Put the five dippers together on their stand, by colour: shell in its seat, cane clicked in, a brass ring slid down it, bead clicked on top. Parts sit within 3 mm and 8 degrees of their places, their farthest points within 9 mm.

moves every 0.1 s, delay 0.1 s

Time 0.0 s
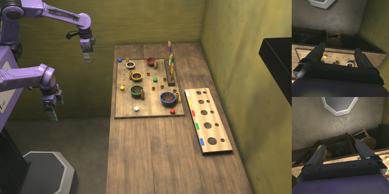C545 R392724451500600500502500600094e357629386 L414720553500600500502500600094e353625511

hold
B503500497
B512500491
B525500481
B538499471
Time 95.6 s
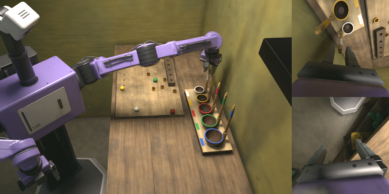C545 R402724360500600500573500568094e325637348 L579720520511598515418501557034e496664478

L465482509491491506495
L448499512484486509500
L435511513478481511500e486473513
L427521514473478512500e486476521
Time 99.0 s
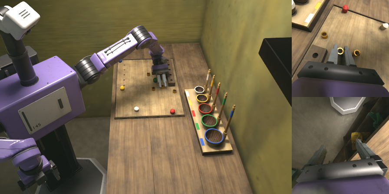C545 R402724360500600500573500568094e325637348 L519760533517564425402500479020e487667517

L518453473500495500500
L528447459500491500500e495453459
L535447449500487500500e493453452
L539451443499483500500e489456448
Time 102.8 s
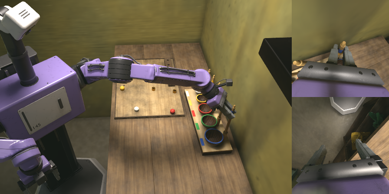C545 R402724360500600500573500568094e325637348 L588715434570564468458500409020e472652436

L499553501e513524497
L499546500e512522498
L499534500e508517498
L500522500
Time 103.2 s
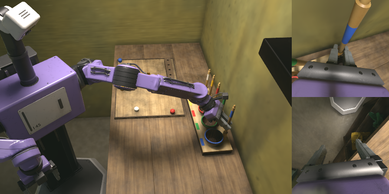C545 R402724360500600500573500568094e325637348 L588733434570564468458500409020e476660435

L500512500
hold
hold
hold
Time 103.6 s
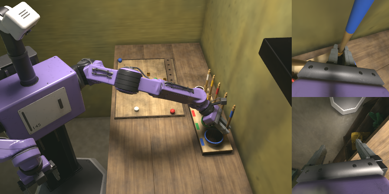C545 R402724360500600500573500568094e325637348 L588739434570564468458500409020e478663435

hold
L500499500500500500520
hold
hold
hold
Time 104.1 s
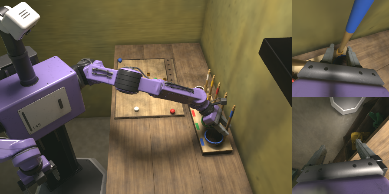C545 R402724360500600500573500568094e325637348 L588739434570564468458500409040e478663435

L497497502
L491492504
L481486511
L469481520e480475496
L458482532e478471498
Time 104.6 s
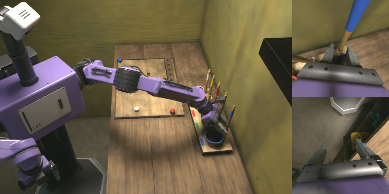C545 R402724360500600500573500568094e325637348 L585737436570564468458500409040e476661435

L451487545e480472502
L448495554500501500500e486474507
L448502559e494479513
L450508561e502482517
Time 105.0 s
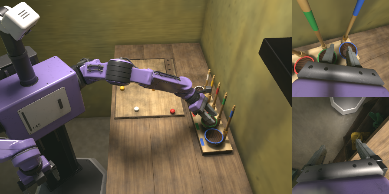C545 R402724360500600500573500568094e325637348 L571732449570564468458500409040e469651435

L451511562500501501500e509486522
L451513562e514489527
L451514563500502501500e519492532
L451514563e522494536
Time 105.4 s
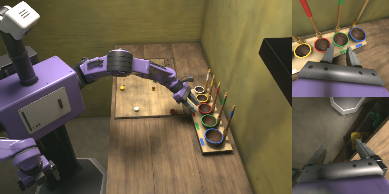C545 R402724360500600500573500568094e326637348 L554735469569564467457500410040e471646441

L451515563e525497541
L451515563500501500500e526500545
L451514563e527504550
L451514562500501500500e527508554
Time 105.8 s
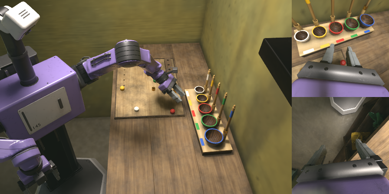C545 R402724360500600500573500568094e325637348 L538740490569564466456500410040e479644454

L451514562500501501500e525512557
L452515562500501501500e523516561
L453517561e520521564
L456520556500501500500e516524563
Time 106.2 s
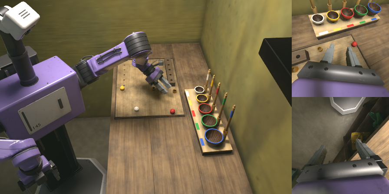C545 R402724360500600500573500568094e325637348 L522744511568564465455500411040e487647473

L462522547e512526556
L472521535
L483517521
L492512511
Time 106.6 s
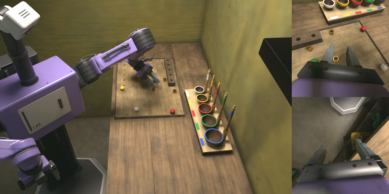C545 R402724360500600500573500568094e325637348 L509751528568564464454500411040e492655492

L497508503
hold
L500502500
hold
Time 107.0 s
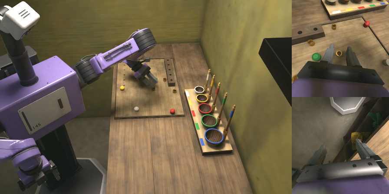C545 R402724360500600500573500568094e325637348 L507754530568564464454500411040e492658496

hold
L500506500
L500513500
L500518500
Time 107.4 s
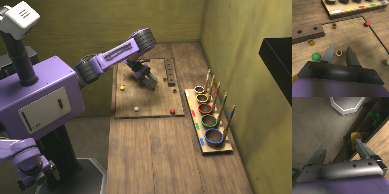C545 R402724360500600500573500568094e325637348 L507755530568564465454500411040e492658497

L500519500
L500513500
L500507500500500500460
hold
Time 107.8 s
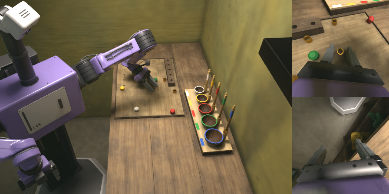C545 R402724360500600500573500568094e325637348 L507761530568564464454500411040e493662500

hold
hold
L500499500
L501491499
L503480497
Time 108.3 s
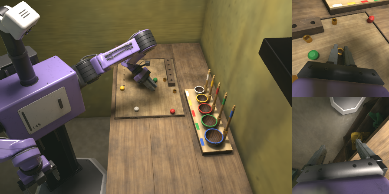C545 R402724360500600500573500568094e325637348 L507761530568564465454500411020e493662501

L512464489e496476468
L523452479500499500500e492467450
L535446468500497500500e486462435
L544447459500496500500e478463428
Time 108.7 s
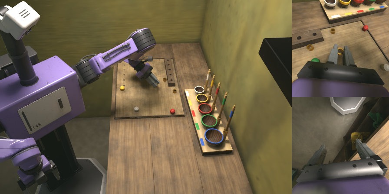C545 R402724360500600500573500568094e326637348 L512749526568564465455500411020e492655492

L550451454500496499500e473469427
L552455452500496499500e468476429
L554457451500495500500e466483434
L554458450500495500500e465489439
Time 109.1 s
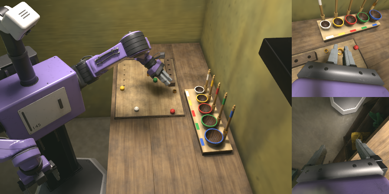C545 R402724360500600500573500568094e325637348 L529733511570565469459500409020e484644468

L555458450500495500500e466495445
L555459450500495499500e469500452
L555459450500495499500e472504459
L555459450500495499500e477507466
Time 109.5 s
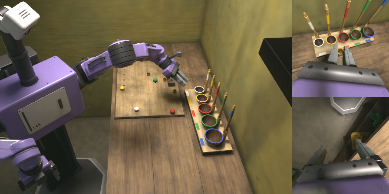C545 R402724360500600500573500568094e326637348 L547719495571565473465500406020e472642448

L555458450500495499500e482509472
L555458449500495499500e487510478
L555459449500495499500e494511483
L555462449500495499500e500513488
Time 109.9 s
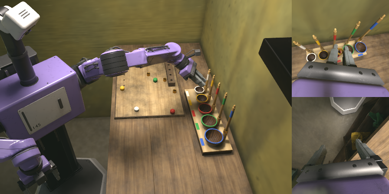C545 R402724360500600500573500568094e325637348 L565706478573565477470500405020e466644438

L552468453e507514493
L546476458500497499500e511514497
L534488470e511512499
L521498481e509509500
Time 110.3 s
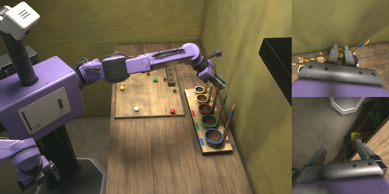C545 R402724360500600500573500568094e325637348 L582696462574564480474500403020e467649435

L510504492e506506500
Le504504500
L501503500
hold
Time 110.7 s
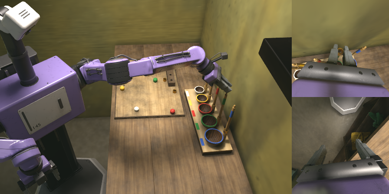C545 R402724360500600500573500568094e325637348 L586696459574564481475500403020e469651435

hold
hold
L500503501
L499508501
L499518501
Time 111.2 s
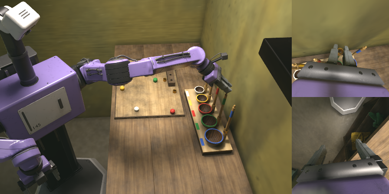C545 R402724360500600500573500568094e325637348 L586697459574564481475500403020e469652435

L500528501
L500539500e508515496
L500548500e510519495
L500554500e511523495
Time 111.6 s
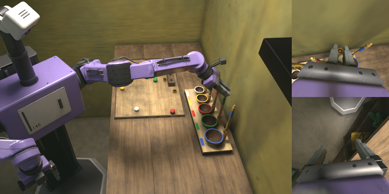C545 R402724360500600500573500568094e325637348 L586705459574564481475500403020e471654434

L500556500e512524496
L500555501e512525497
L499554501e512526498
L499548501e511526498
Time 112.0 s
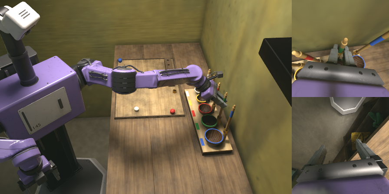C545 R402724360500600500573500568094e325637348 L586723459574564481475500403020e474662432

L499541500
L499530500
L499520500
L500511500
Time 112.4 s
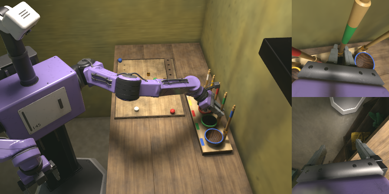C545 R402724360500600500573500568094e325637348 L586738459574564481475500403020e478669432

L500504500
hold
hold
L500500500500500500520
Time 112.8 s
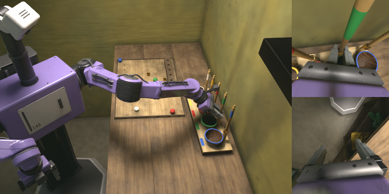C545 R402724360500600500573500568094e325637348 L586740459574564481475500403020e478671432

hold
hold
hold
L498499500
L494494502
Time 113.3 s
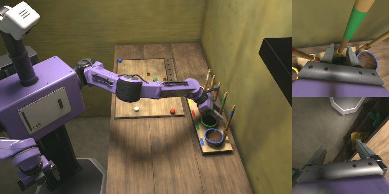C545 R402724360500600500573500568094e325637348 L586740459574564481475500403040e478671432

L487489504
L476482511e487484494
L465480519e483480493
L457484534499498500500e486479497
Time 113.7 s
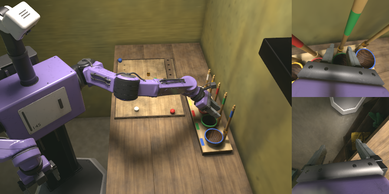C545 R402724360500600500573500568094e325637348 L581737461574564481475500403040e476668431

L454493547500497501500e494482504
L455504559500496501500e505487512
L458513565500496501500e515492519
L460518567e523496526
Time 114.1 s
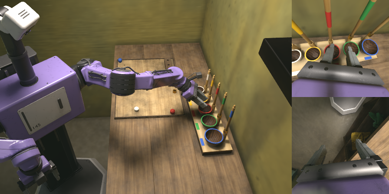C545 R402724360500600500573500568094e325637348 L566734477575564483478500402040e473661431

L461519568500496500500e527487540
L461519568500496500500e528478555
L460520568500496500500e527473567
L460522567500496501500e525480572
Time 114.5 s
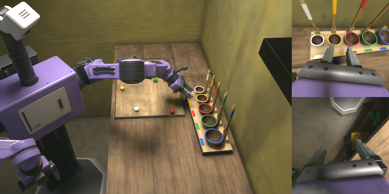C545 R402724360500600500573500568094e325637348 L554740499576564486482500402040e481657443

L462524565500496501500e522488572
L467526555e519498566
L474527543e514502559
L484523528500499500500e509505543
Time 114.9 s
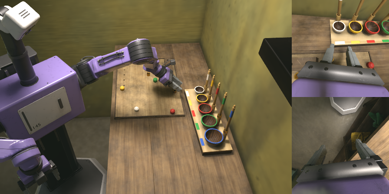C545 R402724360500600500573500568094e325637348 L542748520576564489486500401040e489652467

L491518515
L496511506
hold
hold
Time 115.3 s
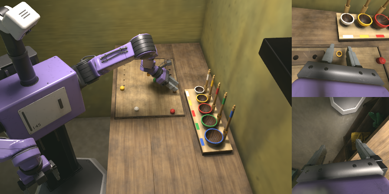C545 R402724360500600500573500568094e325637348 L538754526576564489486500401040e492654478

L500501500
hold
hold
hold
L500506500
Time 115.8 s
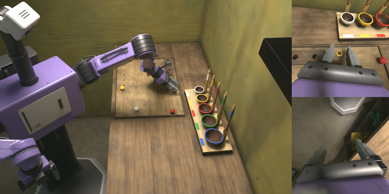C545 R402724360500600500573500568094e325637348 L538755526576564489486500401040e492654479

L500512500e502503511
L500517500e502503518
L500517500e502503518
L500512499
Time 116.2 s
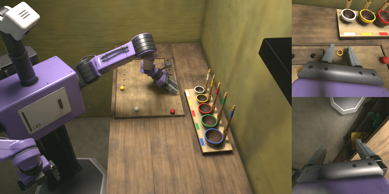C545 R402724360500600500573500568094e325637348 L538758526576564490486500401040e492655481

L500506499500500500460
hold
hold
hold
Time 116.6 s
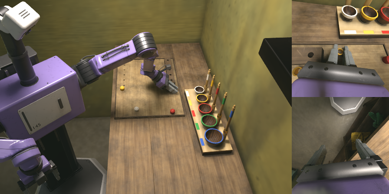C545 R402724360500600500573500568094e325637348 L538761525576564490486500401020e493656484

L500499500
L500492500
L501482499
L507465493
L514451486500501500500e481472467
